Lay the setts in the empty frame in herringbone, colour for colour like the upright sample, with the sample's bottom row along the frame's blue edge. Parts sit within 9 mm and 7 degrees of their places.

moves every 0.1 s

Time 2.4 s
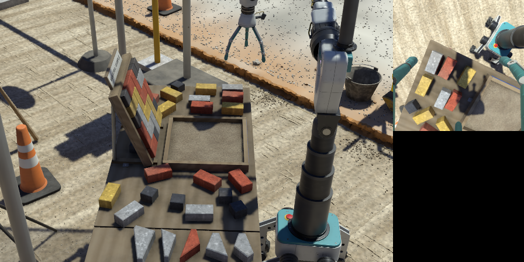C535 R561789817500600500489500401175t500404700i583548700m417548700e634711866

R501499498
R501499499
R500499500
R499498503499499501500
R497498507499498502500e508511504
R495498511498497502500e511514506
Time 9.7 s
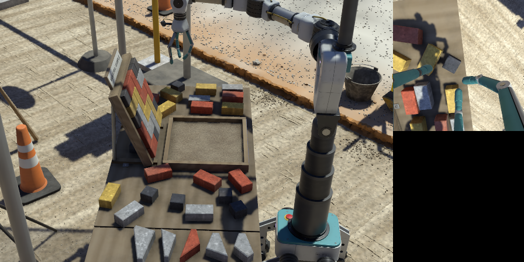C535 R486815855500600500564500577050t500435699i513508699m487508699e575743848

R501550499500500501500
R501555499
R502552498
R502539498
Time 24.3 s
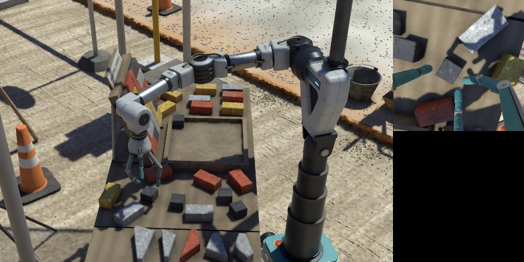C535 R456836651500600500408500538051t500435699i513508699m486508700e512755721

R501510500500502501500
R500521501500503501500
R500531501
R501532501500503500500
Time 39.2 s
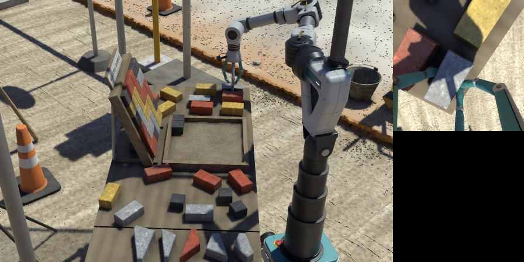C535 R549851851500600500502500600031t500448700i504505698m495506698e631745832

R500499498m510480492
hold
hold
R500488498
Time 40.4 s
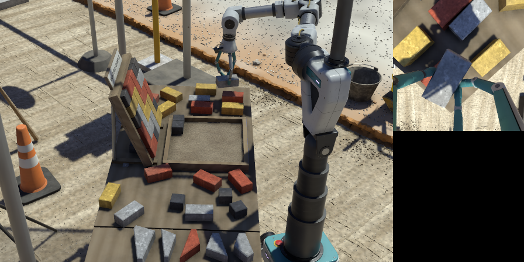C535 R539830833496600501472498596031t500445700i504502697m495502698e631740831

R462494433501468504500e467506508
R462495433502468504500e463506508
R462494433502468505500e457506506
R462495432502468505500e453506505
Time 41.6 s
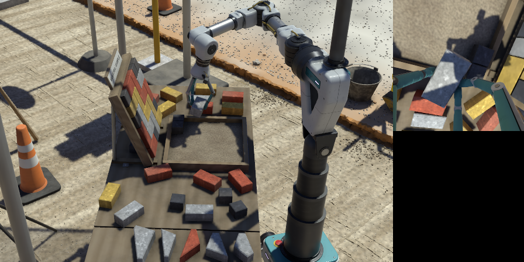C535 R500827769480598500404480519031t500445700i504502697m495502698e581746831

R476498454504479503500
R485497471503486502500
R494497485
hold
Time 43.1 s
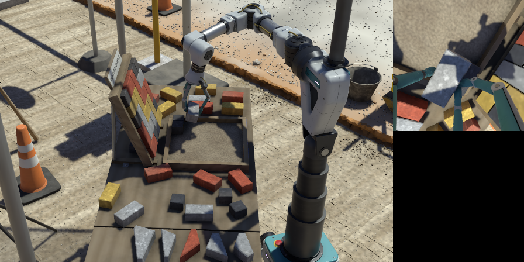C535 R495828760478597500403478503031t500445700i504502697m495502698e569747827

R501510498501500500500
R501523498
R502531499
R502531500
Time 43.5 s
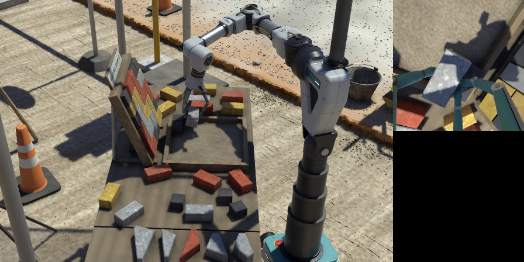C535 R495835760478597501403478503031t500445700i504502697m495502698e568748826

R502526502
R502521503
R501515503
R502510501
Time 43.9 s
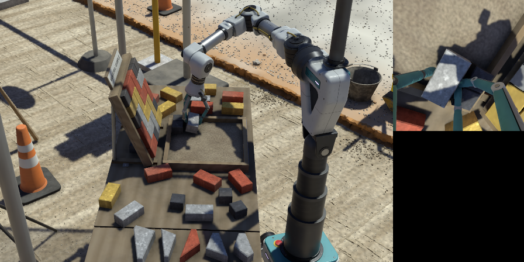C535 R495843761478597501403478503031t500445700i504502697m495502698e567749826

hold
R502500499
hold
hold
Rt500488500i509505499m491505499
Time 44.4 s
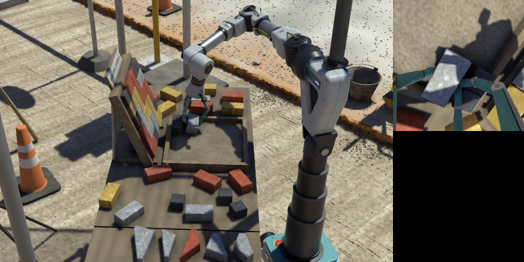C535 R495844761477597501403477503031t500445700i504502697m495502698e567750826

Rt500483499i507504498m493504498
Rt500481498i507504498m493504498
Rt500496500i509505500m491505500
R501500499t500508501i504502502m495503502
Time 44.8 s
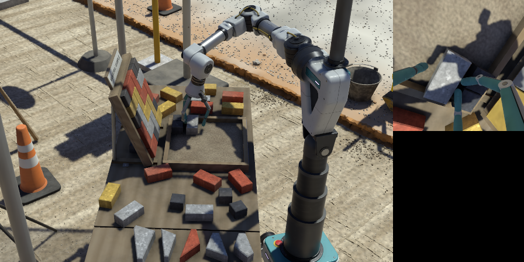C535 R495843761478597501403478503056t500427699i513507695m486507696e567750826

Ri500500503m500501503
R501500499m504499503
Ri498499501m508498502
Rm509499502
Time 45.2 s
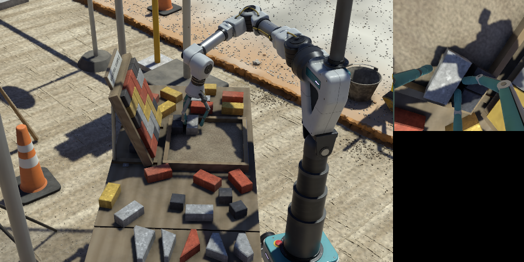C535 R495844761478597501403478503050t500436700i513507698m487506700e567750826

Rm508499501
Rm503500500
Rm496501499
Rm494501499
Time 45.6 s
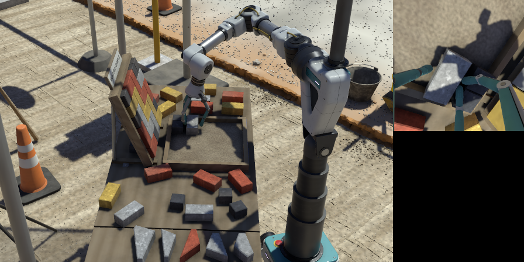C535 R495844761478597501403478503046t500436700i513507698m492506700e567750826

Rm495501499
R501496499m494501499
R501492499m497501499
R495489500m499500500
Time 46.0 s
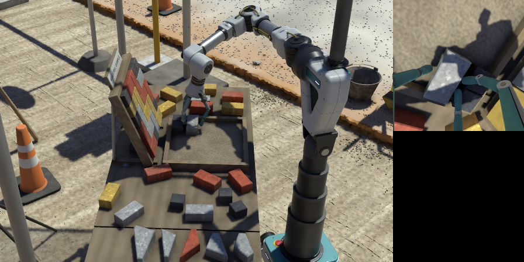C535 R495843761478597501403478503051t500436700i513507698m485507699e567750826

R487491500i500501501m501500501
R483493500
R485495499
R491489501500501501500t500503499i502501501m500502501
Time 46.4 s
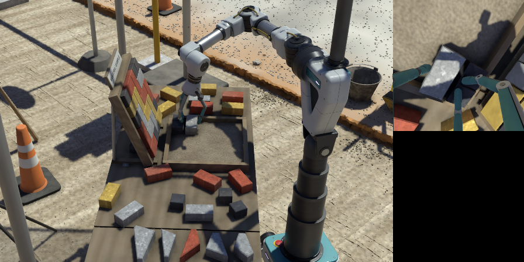C535 R491841761478598501402478503052t500433700i513508699m487507699e565750825

R499478503500503501500t500505499i501500500
R511473514498509500500t500507499
R526478529496519498500t500507500m500499500
R539488544494528496500t500500501
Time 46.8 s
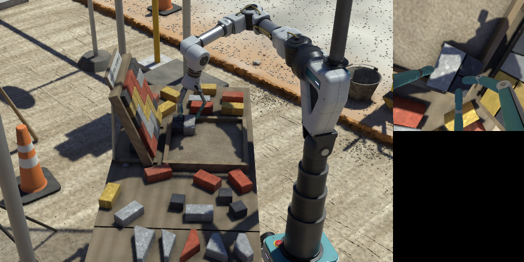C535 R491835764478597501403478508049t500439699i513508699m487508700e570748827

R546496553493534495500t500496501
R549500556493537495500e567491518
R549502557493538495500t500498500
R549502556494538495500t500499500
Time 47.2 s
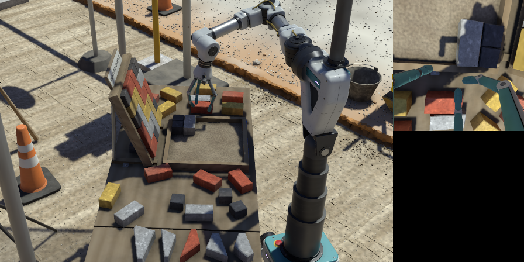C535 R508834783484599501415485550050t500436700i513508699m486507700e590745833

R549502556494538495500t500499500
R549502557495538495500e562491501
R549502557496538495500e560492498
R549502557497538495500e555493495
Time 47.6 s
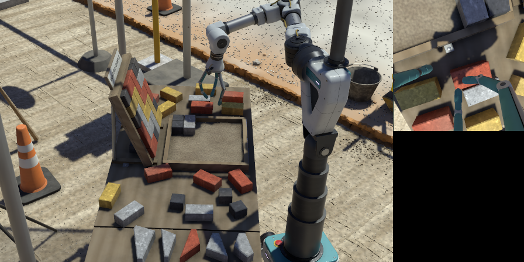C535 R524835802490599500443494582051t500435700i513508699m486507700e611741834

R549502557497537495500e552493493
R549501556497537494500e547493492
R547500555498537495500e542493491
R543500550499534495500e535494491
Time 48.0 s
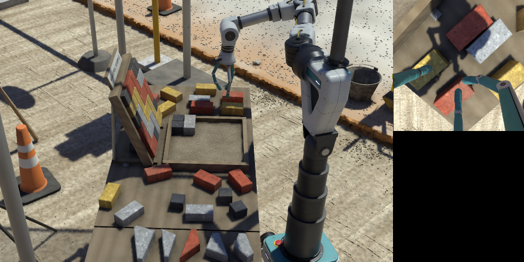C535 R538836818495600500476499597051t500435700i513508699m486507700e628739832

R537500543500529496500e528495492
R527499531500521497500
R516498518500512498500
hold
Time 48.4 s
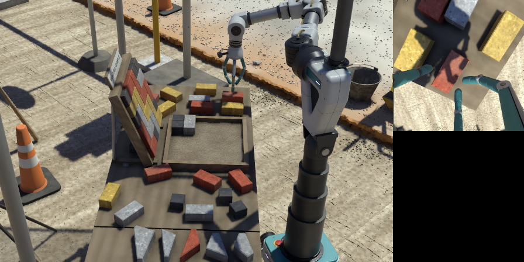C535 R550836833499600500509500600051t500435700i513508699m486507700e636737830

hold
hold
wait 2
R499499498
R498499498
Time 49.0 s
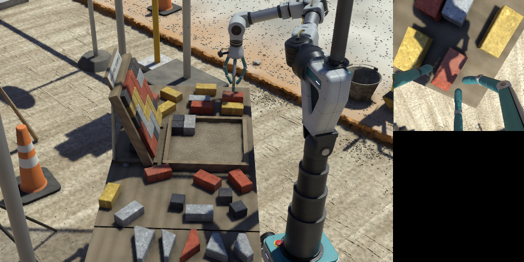C535 R551836833500600500510500600051t500435700i513508699m486507700e637737829

R498499498
R498499498
hold
hold
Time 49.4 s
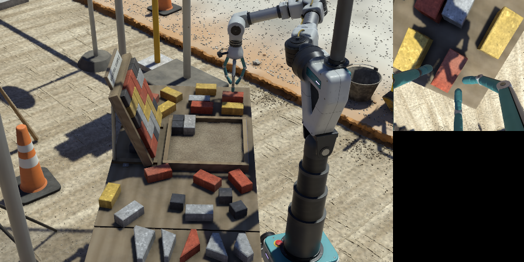C535 R550836833500600500510500600051t500435700i513508699m486507700e636737830

hold
R501511499
R501522499
R501531499
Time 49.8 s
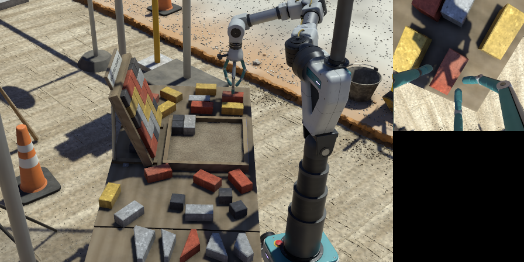C535 R550841833500600500510500600051t500435700i513508699m486507700e635737830

R500532500e489511504
R500527499e489511504
R500521499e491510503
R500512499
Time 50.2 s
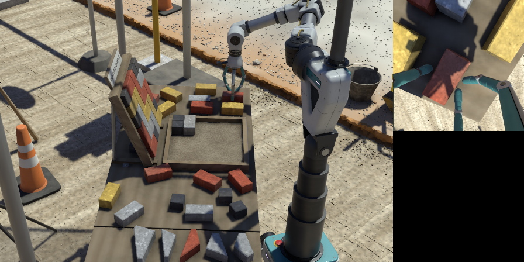C535 R550849833500600500510500600051t500435700i513508699m486507700e632740831

hold
R500501499
hold
hold
Rt500521500i487493497m513493496
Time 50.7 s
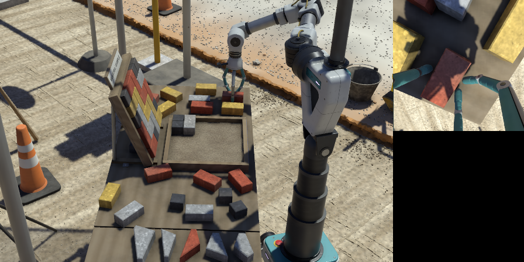C535 R550851833500600500510500600049t500436700i513507699m487507700e632740831

hold
Rt500521499
Rt500521499i491493497m509493497
Rt500520498i487488494m512489495
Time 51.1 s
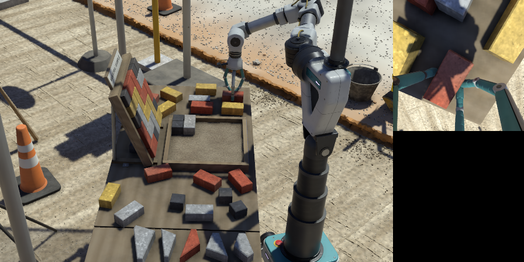C535 R550851833500600500510500600032t500448700i505506698m495506698e632740831

Ri487485492m512486493
Ri488482492m512483492
Ri489481492m511482492
Ri490480492m511481492
hold
